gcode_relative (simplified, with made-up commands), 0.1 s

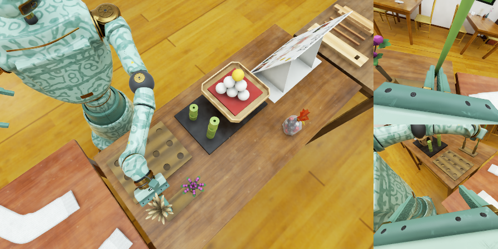R 311 -181 329, 20 71 -68, 97 -25 2, 110. L 812 159 153, 85 18 -50, 21 -98 0, 8. Base. Camera 847 219 945, -35 16 -92, 43 90 0

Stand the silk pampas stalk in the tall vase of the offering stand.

T2 G91 G1 X0.0 Y0.0 Z0.0 A0.0 B0.0 C0.0 S7.1
